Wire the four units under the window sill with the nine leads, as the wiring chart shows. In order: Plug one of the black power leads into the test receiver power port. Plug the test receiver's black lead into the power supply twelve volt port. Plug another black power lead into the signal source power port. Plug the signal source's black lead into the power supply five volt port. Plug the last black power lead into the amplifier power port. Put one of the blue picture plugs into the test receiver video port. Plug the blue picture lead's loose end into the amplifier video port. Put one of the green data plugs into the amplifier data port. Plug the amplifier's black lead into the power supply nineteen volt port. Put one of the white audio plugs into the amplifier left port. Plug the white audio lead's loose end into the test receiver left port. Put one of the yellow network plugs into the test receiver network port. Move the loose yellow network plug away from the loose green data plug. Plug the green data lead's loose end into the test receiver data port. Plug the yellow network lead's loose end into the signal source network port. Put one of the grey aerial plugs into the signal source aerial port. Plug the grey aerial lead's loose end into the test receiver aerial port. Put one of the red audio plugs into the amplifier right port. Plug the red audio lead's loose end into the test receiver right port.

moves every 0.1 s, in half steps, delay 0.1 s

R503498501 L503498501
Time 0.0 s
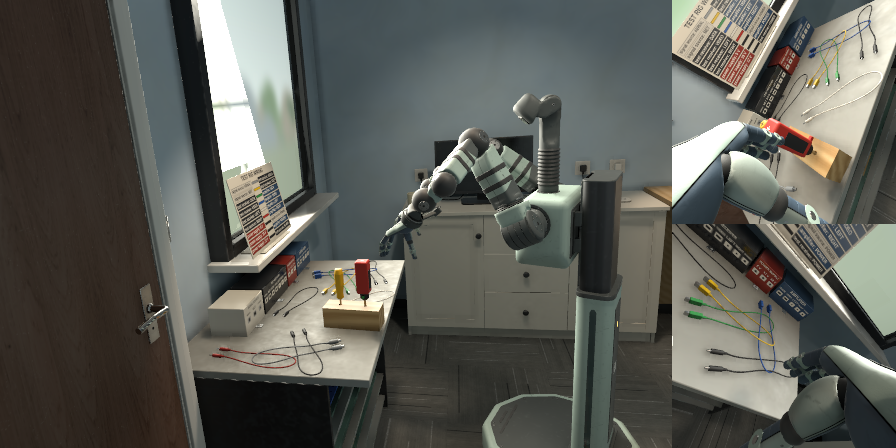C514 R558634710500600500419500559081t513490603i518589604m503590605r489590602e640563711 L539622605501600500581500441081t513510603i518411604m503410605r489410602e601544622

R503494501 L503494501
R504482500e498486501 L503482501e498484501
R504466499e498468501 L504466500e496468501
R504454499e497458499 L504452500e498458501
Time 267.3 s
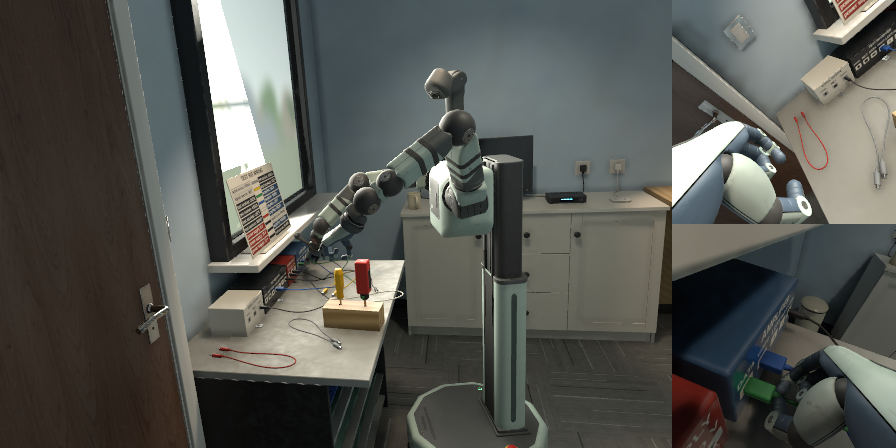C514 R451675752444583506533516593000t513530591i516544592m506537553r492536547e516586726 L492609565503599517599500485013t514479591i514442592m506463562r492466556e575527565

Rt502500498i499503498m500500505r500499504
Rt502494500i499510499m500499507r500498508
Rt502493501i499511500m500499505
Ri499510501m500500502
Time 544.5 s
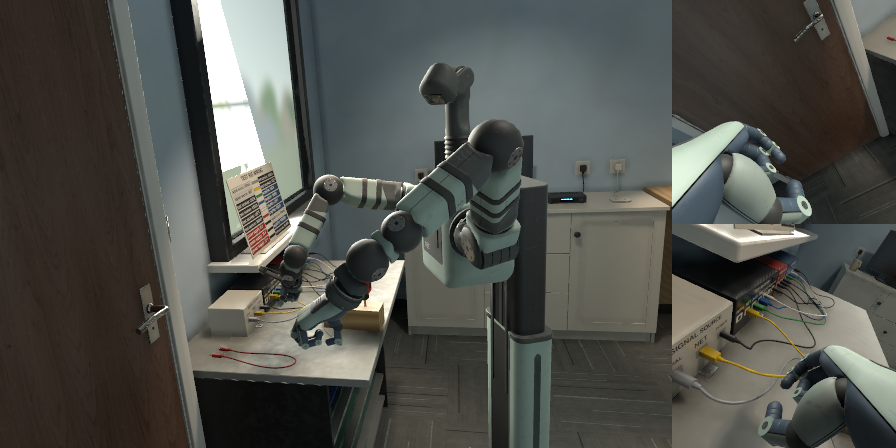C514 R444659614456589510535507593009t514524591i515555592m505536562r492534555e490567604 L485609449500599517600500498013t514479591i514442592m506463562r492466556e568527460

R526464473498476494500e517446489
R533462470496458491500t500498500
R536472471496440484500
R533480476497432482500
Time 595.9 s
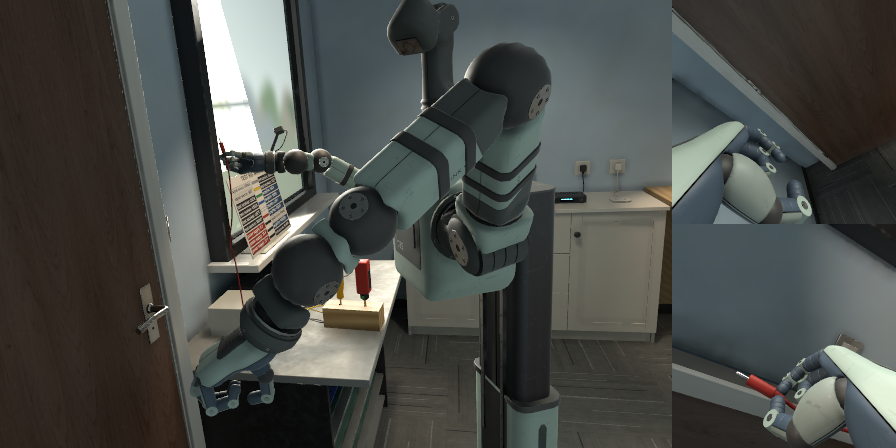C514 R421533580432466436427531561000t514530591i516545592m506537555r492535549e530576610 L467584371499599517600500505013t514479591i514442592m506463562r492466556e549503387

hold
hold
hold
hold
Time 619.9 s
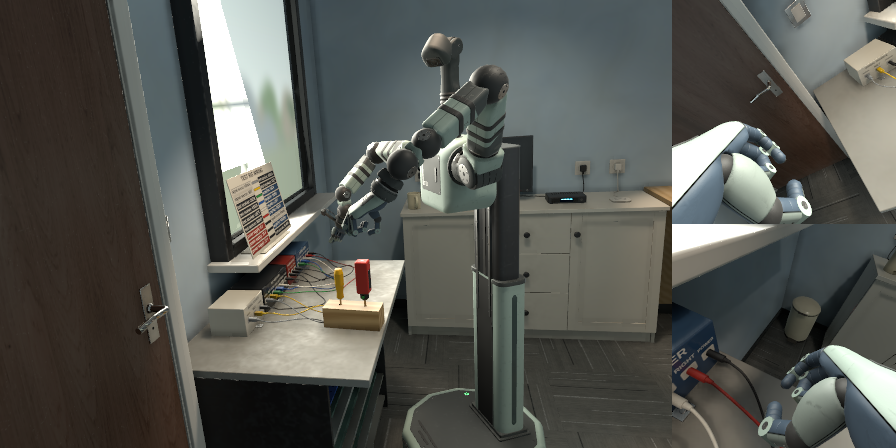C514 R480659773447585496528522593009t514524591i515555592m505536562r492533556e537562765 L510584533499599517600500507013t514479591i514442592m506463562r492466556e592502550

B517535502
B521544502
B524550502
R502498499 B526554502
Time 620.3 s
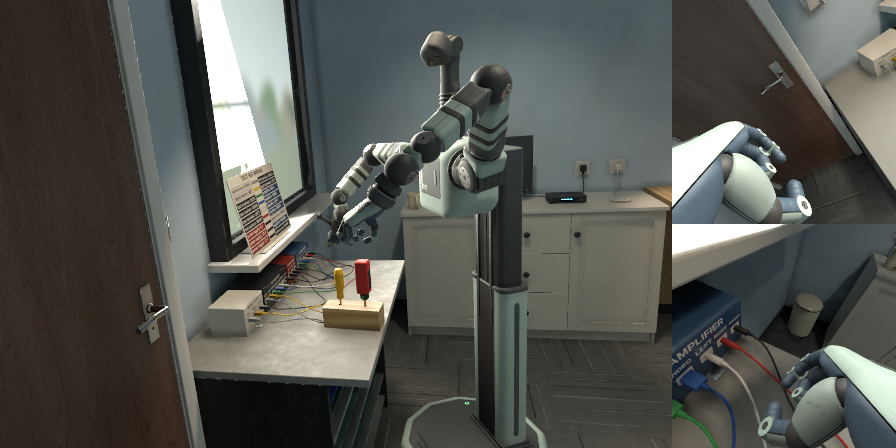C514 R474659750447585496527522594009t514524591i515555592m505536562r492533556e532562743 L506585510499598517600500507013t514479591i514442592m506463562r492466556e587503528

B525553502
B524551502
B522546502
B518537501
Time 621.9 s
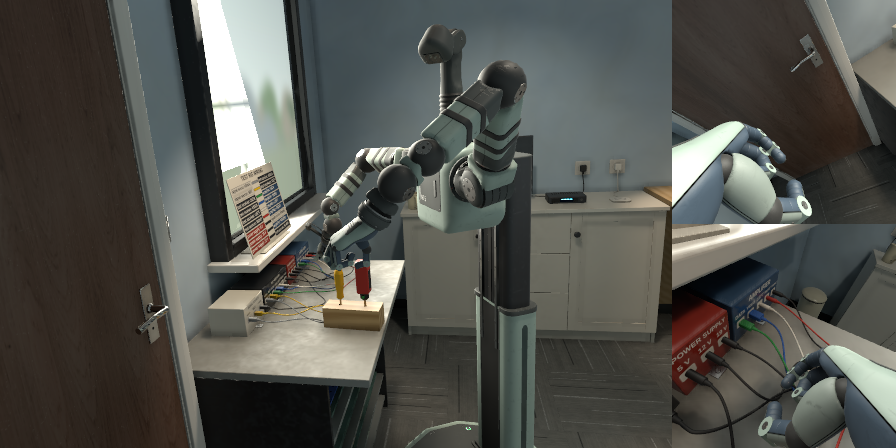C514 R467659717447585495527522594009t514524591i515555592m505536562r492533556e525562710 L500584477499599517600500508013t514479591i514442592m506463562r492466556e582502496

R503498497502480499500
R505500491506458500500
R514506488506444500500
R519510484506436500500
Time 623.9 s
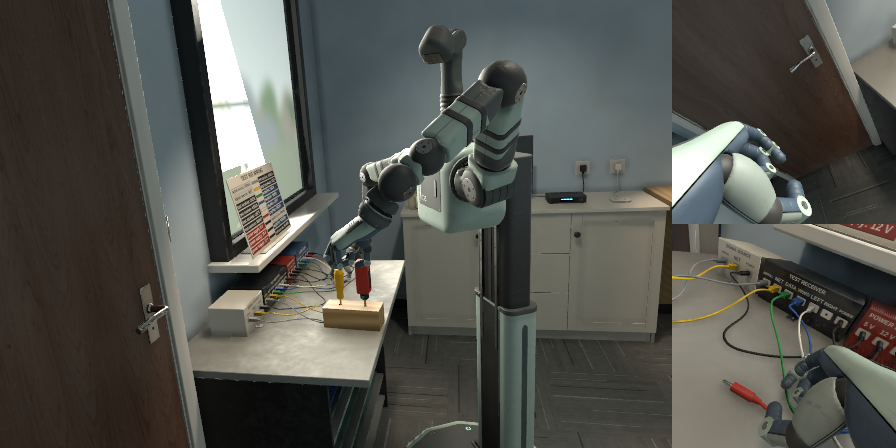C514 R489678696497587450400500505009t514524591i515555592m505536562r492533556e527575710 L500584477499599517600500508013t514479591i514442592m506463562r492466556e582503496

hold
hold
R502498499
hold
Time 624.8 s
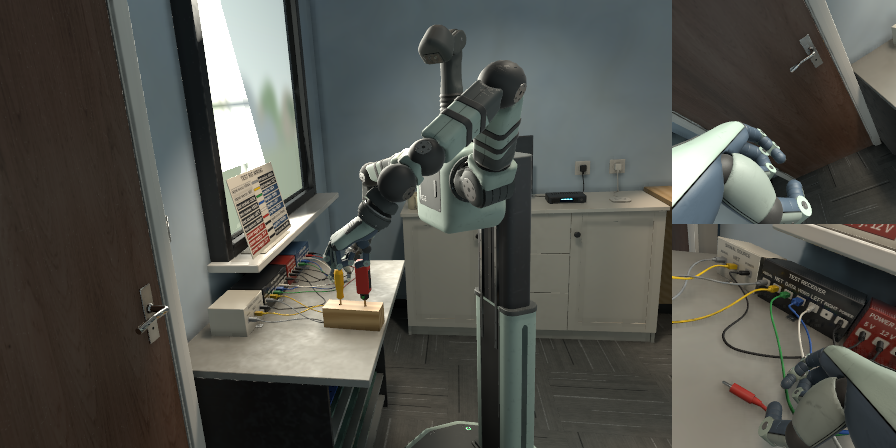C514 R488678695497587450400500505009t514524591i515555592m505536562r492533556e527576709 L500584477499599517600500508013t514479591i514442592m506463562r492466556e582503496

R501520487
R502520488
R501518491
R502512495
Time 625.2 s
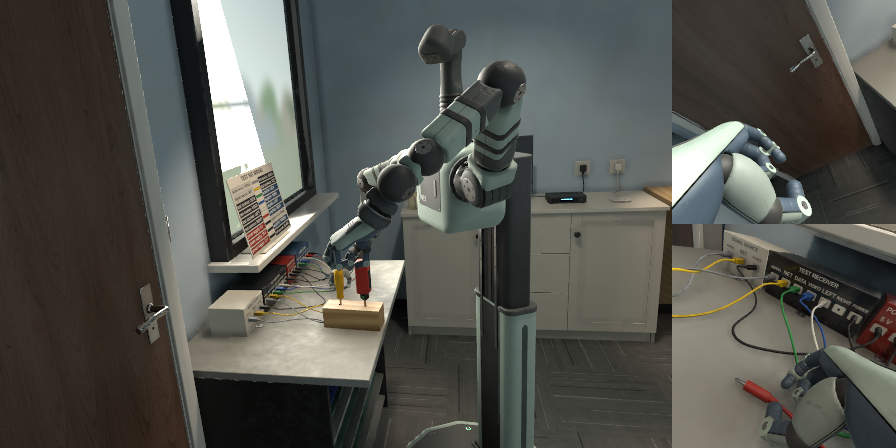C514 R488683692499587450400501504009t514524591i515555592m505536562r492533556e524580706 L500584477499599517600500508013t514479591i514442592m506463562r492466556e582503496

hold
hold
hold
R502500499
R502502499
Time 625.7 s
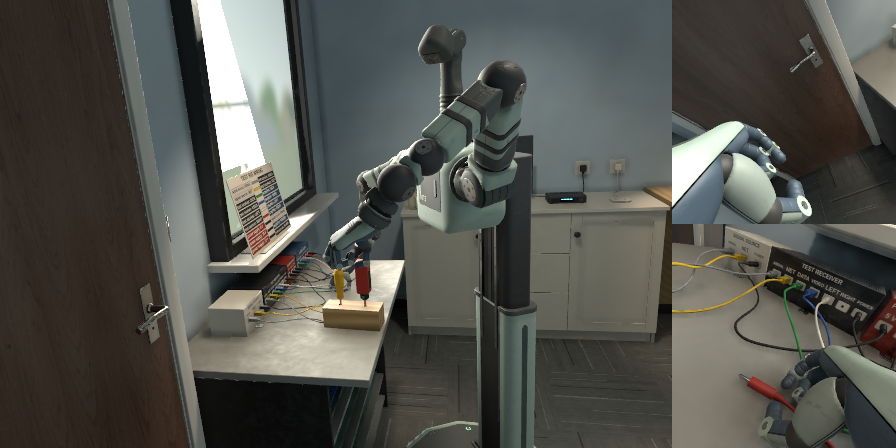C514 R488685691499587450400501504009t514524591i515555592m505536562r492533556e524582706 L500584477499599517600500508013t514479591i514442592m506463562r492466556e582503496

R502502499
R502504499
R502504499
R502504499
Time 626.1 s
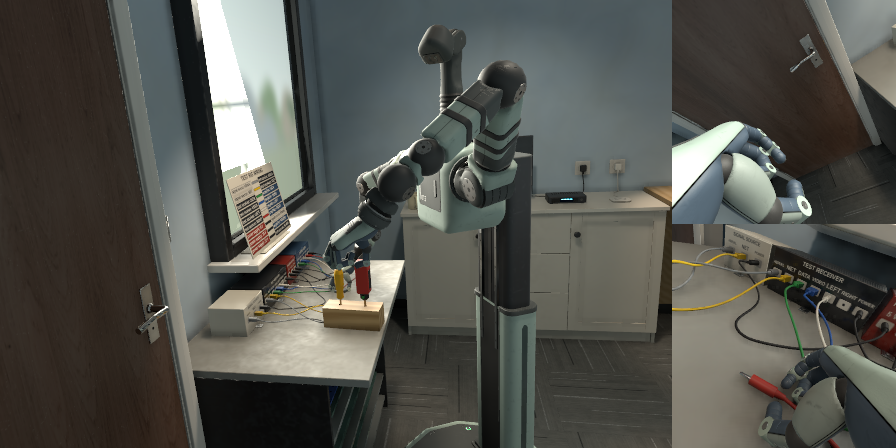C514 R488686691499587450400501504009t514524591i515555592m505536562r492533556e524583705 L500584477499599517600500508013t514479591i514442592m506463562r492466556e582503496

Rt500503500i500497500
Rt500505500i500495500
hold
Ri501495500
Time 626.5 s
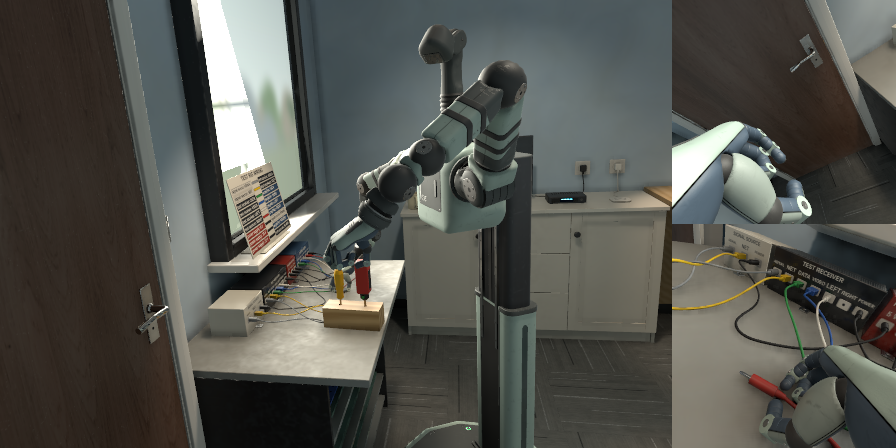C514 R488686691498587450400500504004t515527591i515551592m505536562r492533556e524584705 L500584477499599517600500508013t514479591i514442592m506463562r492466556e582503496

Ri501495500
Rt500501500i501495500
Rt500502500i501495500
Rt499504500i500495500
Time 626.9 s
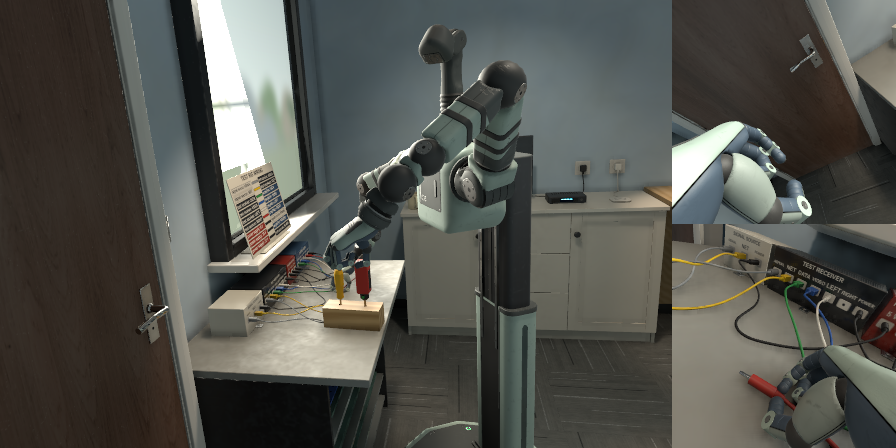C514 R488686691498587450400500504000t515529591i516547592m505536562r492533556e524584705 L500584477499599517600500508013t514479591i514442592m506463562r492466556e582503496

R502502499t500501499i500498499
R502504499t500505498i500495497m500500498r500501498
Rt500507496i501493495m500500497r500500497
hold
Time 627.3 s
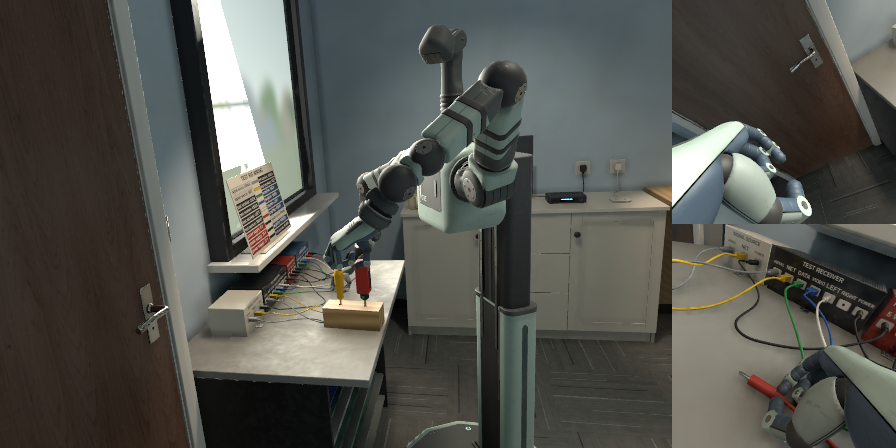C514 R488686691498587450400500504000t515529591i516545592m505536561r492534555e524584705 L500584477499599517600500508013t514479591i514442592m506463562r492466556e582503496

Rm500500497r500500498
Rm500500497r500500498
hold
Rm500500497r500500498
hold
hold
Rm500500498r500500498
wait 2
Rm500501499r500501498
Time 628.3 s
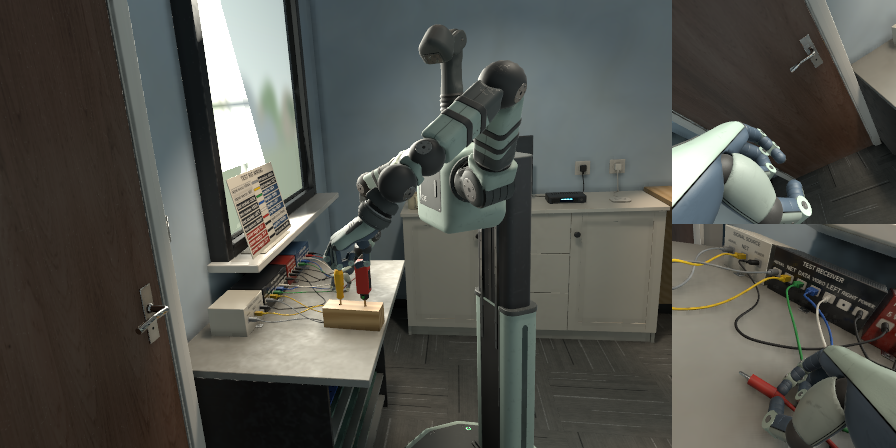C514 R488686691498587450400500504000t515529591i516545592m505537554r491534550e524584705 L500584477499599517600500508013t514479591i514442592m506463562r492466556e582503496

Rt501508497
R504500500i502492496m500501499r500501498
R504496500
R502490499r500501499
R502484499t500505497i499495497
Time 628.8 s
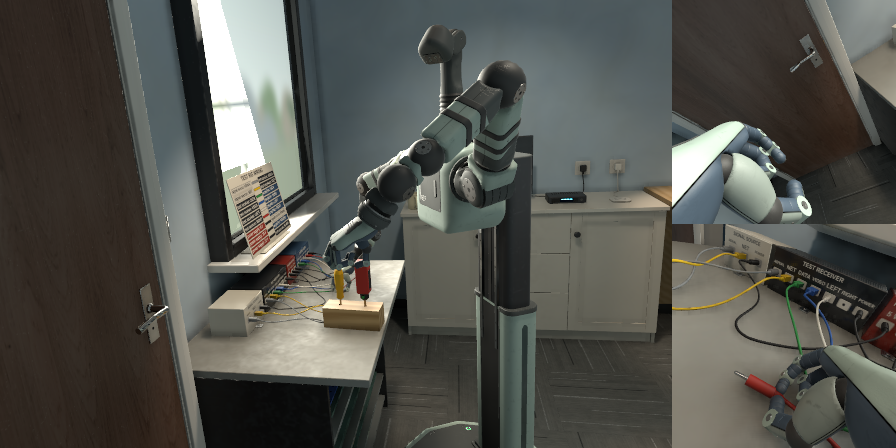C514 R488685691499587450400501504000t515530591i519544592m505538553r491536547e524583705 L500584477499599517600500508013t514479591i514442592m506463562r492466556e582503496

R503480501t500504498i498497498m500500501
R500476500m500500502r500500501
R500472500r500499502
R502478499m500499502
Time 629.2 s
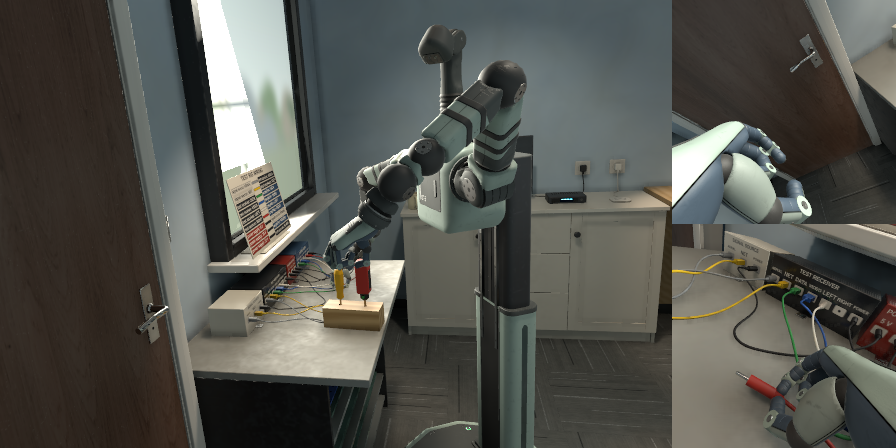C514 R488680691498587450400501504000t514530591i516544592m505538554r491536548e525577708 L500584477499599517600500508013t514479591i514442592m506463562r492466556e582503496

hold
hold
R502498499
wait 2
R500486504501520497500
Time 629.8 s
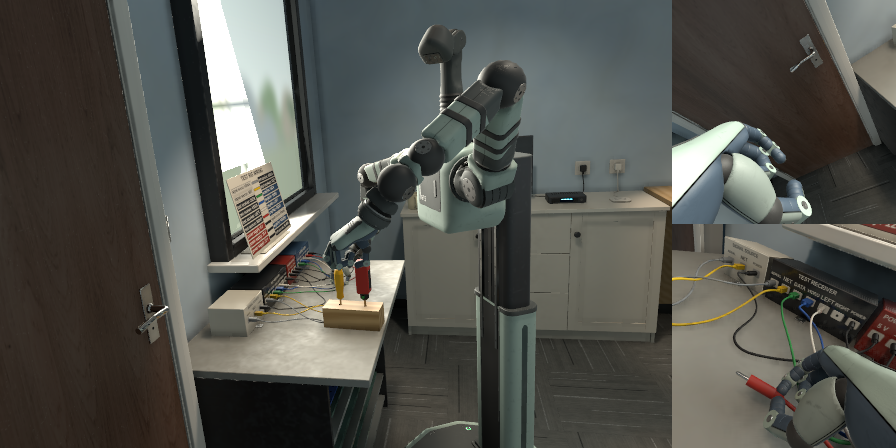C514 R488679691499587450400501504000t514530591i516544592m505537555r491535549e525576708 L500584477499599517600500508013t514479591i514442592m506463562r492466556e582503496

R497472510502542495500
R497466508501556493500
R495468504501566491500
R490470502498570490500e583488529
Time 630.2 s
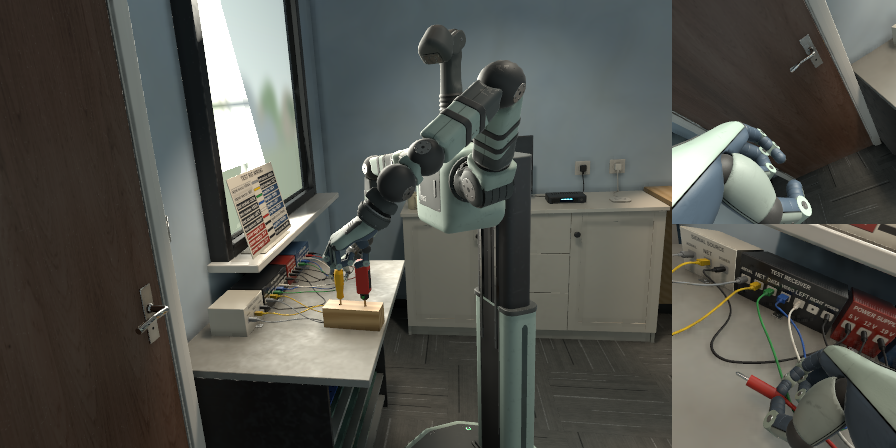C514 R487675693488587452405504531000t514530591i516544592m505537555r491535549e533568714 L500584477499599517600500508013t514479591i514442592m506463562r492466556e582503496

R486472501496568489500i501496498e559498517
R484476502496568489500t501505498i501495498
R484480502496568489500t501506497i500494497m500501499r500501499
R481480501494564491500i500494496m500501498
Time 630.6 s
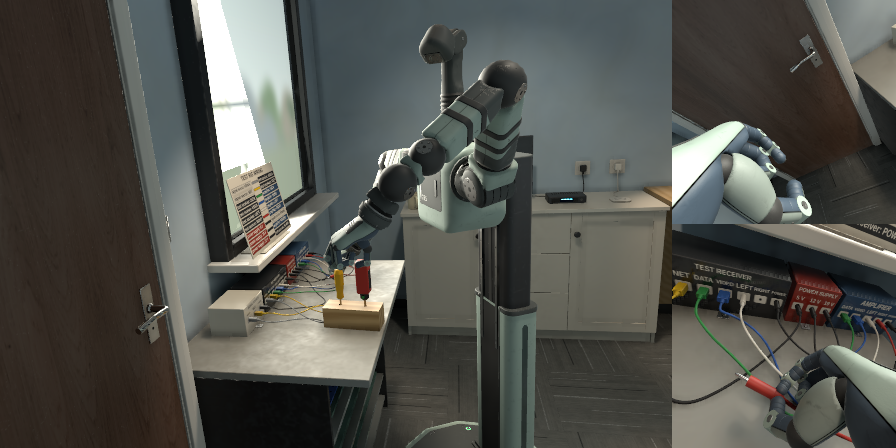C514 R483669694472588461434513574000t514530591i517544592m505537555r491535549e546567718 L501584477499599517600500508013t514479591i514442592m506463562r492466556e582503496

R481482501495556493500t501507497i501493496r500501498
R481484501494554496500t502508497
R478486504494554496500m500500499
R476486505493554494500
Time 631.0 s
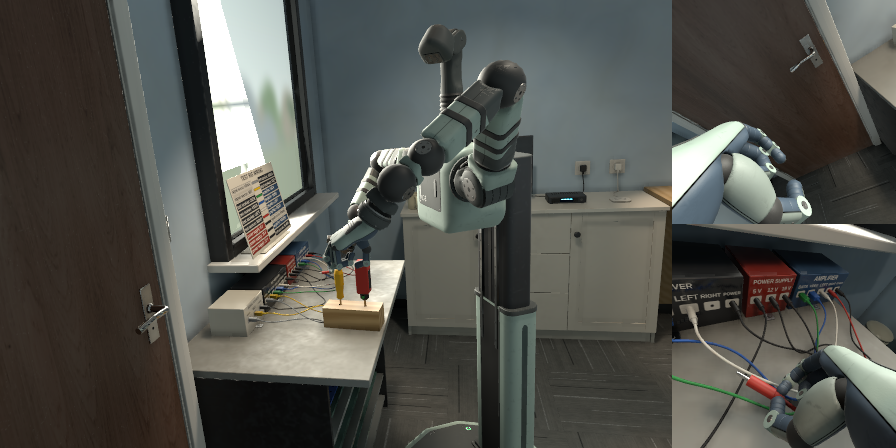C514 R478665694460587473480520596000t514530591i516544592m505538554r491536547e530563713 L500584477499599517600500508013t514479591i514442592m506463562r492466556e582503496

R471486503491560495500
R460486503492564497500
R439492505494552496500
R423502507495532498500e441508444
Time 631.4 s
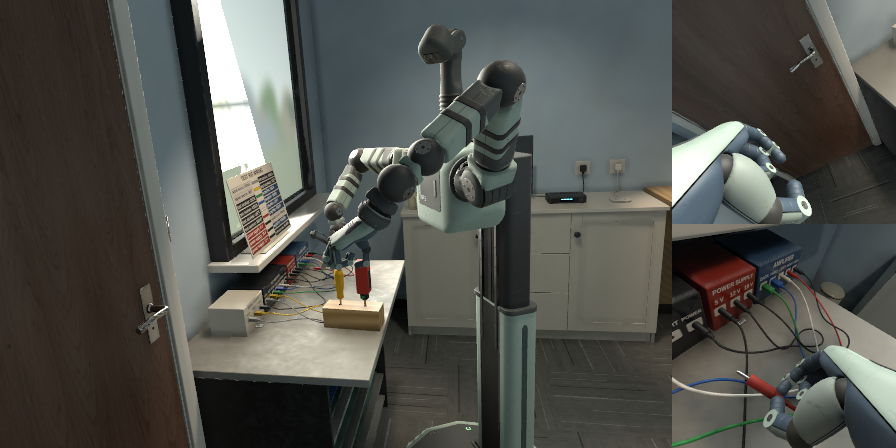C514 R469661696453587487523526594000t514530591i516544592m505538553r491536547e512561701 L500584477499599517600500508013t514479591i514442592m506463562r492466556e582502496

R422520510497514499500t501507496
R433536510t501506497i501494497
R447542508t501507496i501493496
R465542505t501508496
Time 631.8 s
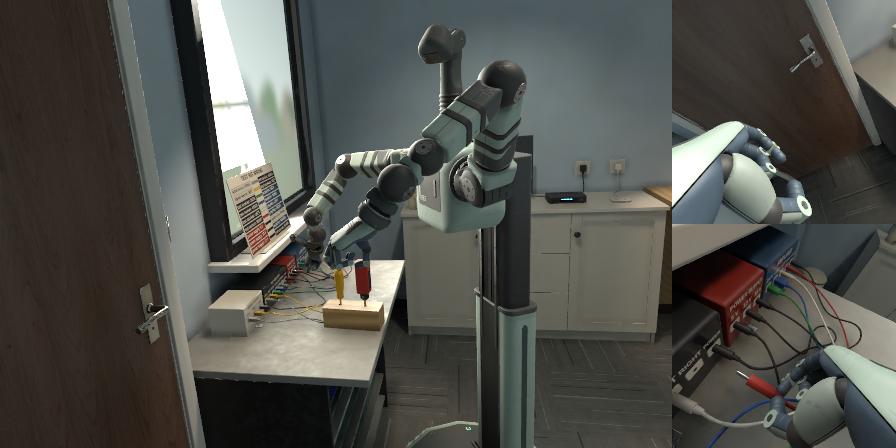C514 R453667698453588490533528590000t514530591i516544592m505538553r491536547e502566690 L500584477499599517600500508013t514479591i514442592m506463562r492466556e582502496

R478540504
R486534503
R494518502t501507496i501494496
R501506502t501505498i501496498
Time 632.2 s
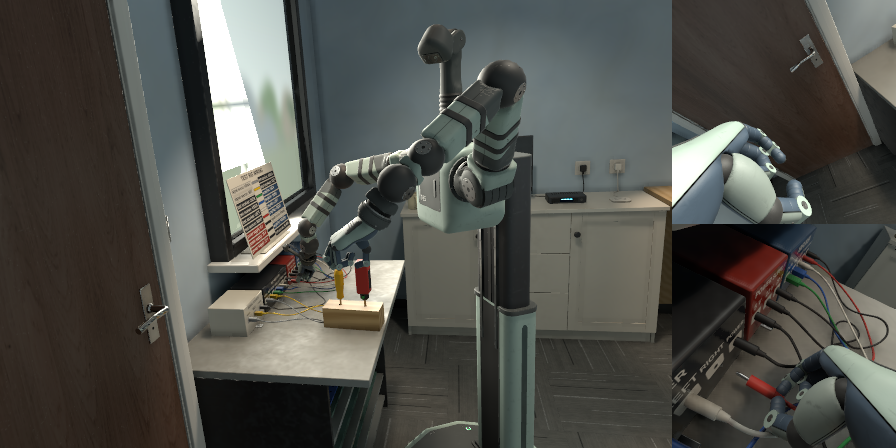C514 R448675699453588490532527591000t514530591i516544592m505538553r491536547e500572685 L500584477499599517600500508013t514479591i514442592m506463562r492466556e582502496

Rt501504498m500500501r500499501
Rm500500502r500499502
hold
R496498501m500499502r500500502
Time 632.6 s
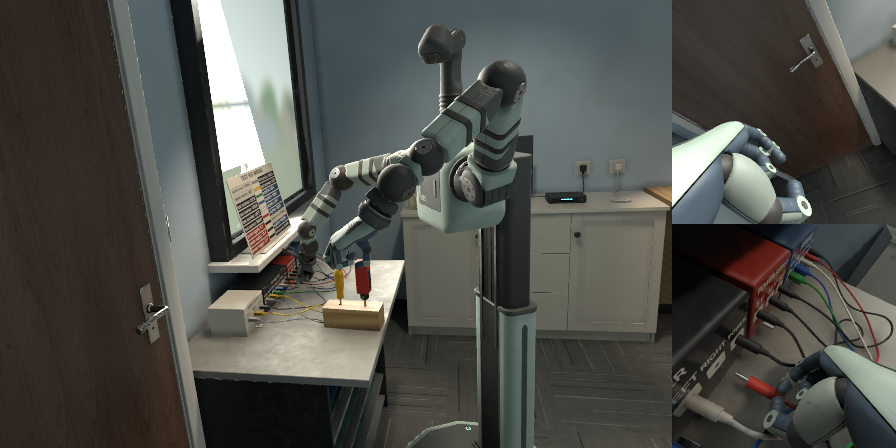C514 R448676699453588490532528591000t514530591i516544592m505538554r491535548e500573685 L500584477499599517600500508013t514479591i514442592m506463562r492466556e582502496

R488498503498498501500
R484498502
R486498503
R493498503
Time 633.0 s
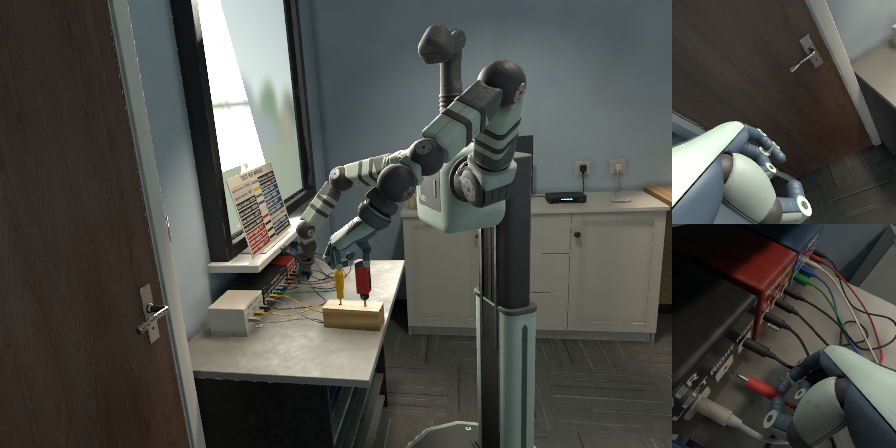C514 R445676699453587489531528591000t514530591i516544592m505537556r491535550e499573684 L500584477499599517600500508013t514479591i514442592m506463562r492466556e582502496

hold
hold
R500496500501496502500
R501494502501494504500
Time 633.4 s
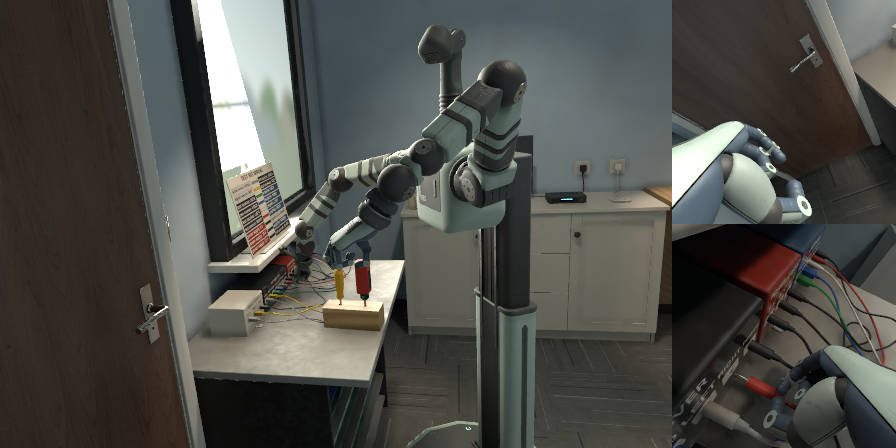C514 R444676700453587489532528591000t514530591i516544592m505537556r491536550e499574683 L500584477499599517600500508013t514479591i514442592m506463562r492466556e582502496

R501494502
R503496501501500502500
hold
hold
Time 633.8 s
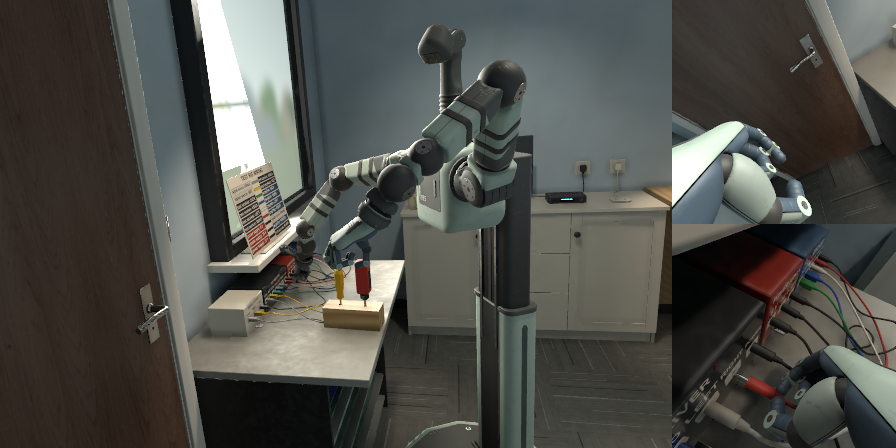C514 R444675700451587489529528592000t514530591i516544592m505537556r491536550e499573684 L500584477499599517600500508013t514479591i514442592m506463562r492466556e582502496

hold
R496502501501504497500
R494504500500508496500
R493502499499506498500
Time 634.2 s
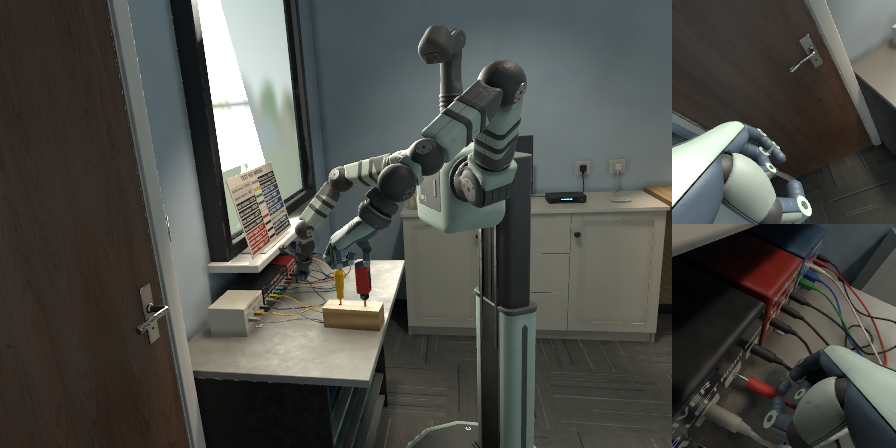C514 R443675700452587490531527591000t514530591i516544592m505537556r491536550e499573683 L500584477499599517600500508013t514479591i514442592m506463562r492466556e582502496

R494498500
R496498501
Rt501505497
R498498501500500500500i501495497m500501500r500500499
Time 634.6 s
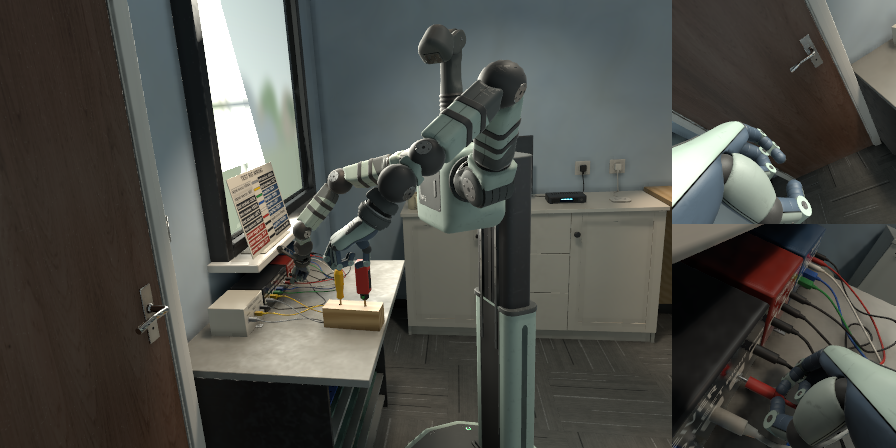C514 R442676700452587491533527590000t514530591i516544592m505537556r491536550e498575681 L500584477499599517600500508013t514479591i514442592m506463562r492466556e582502496

Rt502507497i501494496m500501499
Ri501493496m500501498r500500498
Rt502509496i501492495
R499498498500502504500t502511494i502490493
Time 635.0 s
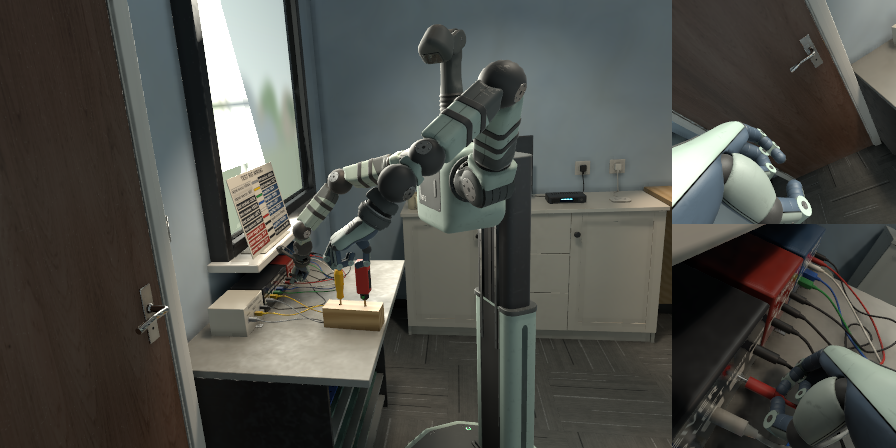C514 R442676700453588491533527590000t514530591i516544592m505538554r491536548e498575681 L500584477499599517600500508013t514479591i514442592m506463562r492466556e582502496

R497498499501502508500m500500499r500501499
R498496501502502510500t502511494
R498496501504502511500
R497496499504504511500
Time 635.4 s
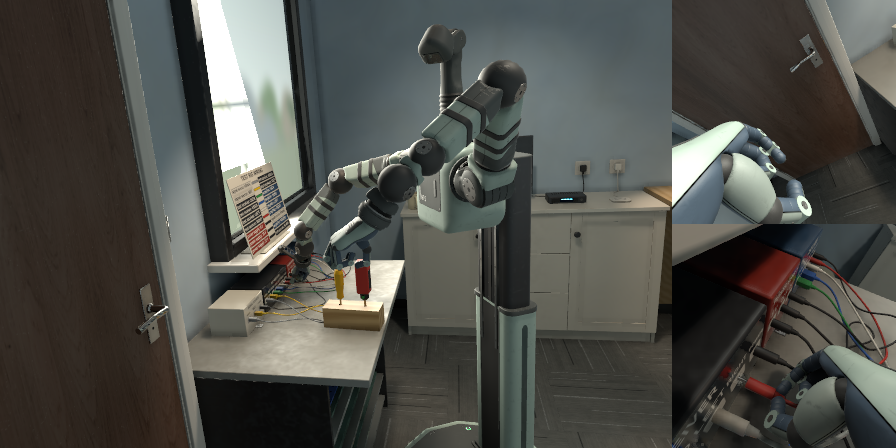C514 R442675700448585493533528590000t513530591i516544592m506538553r491536547e498575682 L500584477499599517600500508013t514479591i514442592m506463562r492466556e582502496

R497496499502504510500
R494496502
R491498504
R486496501
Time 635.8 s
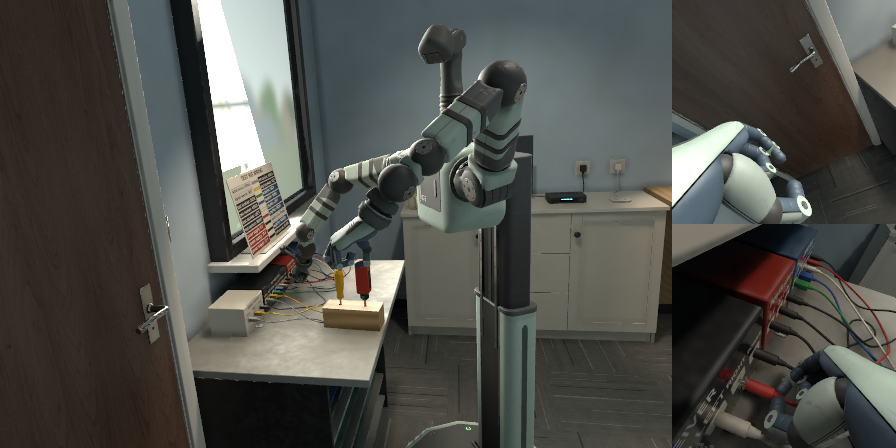C514 R441675701444582495534528590000t513530591i516544592m506538553r491536547e498575682 L500584477499599517600500508013t514479591i514442592m506463562r492466556e582502496

R487496501
R485494500
R481494501
R478494500
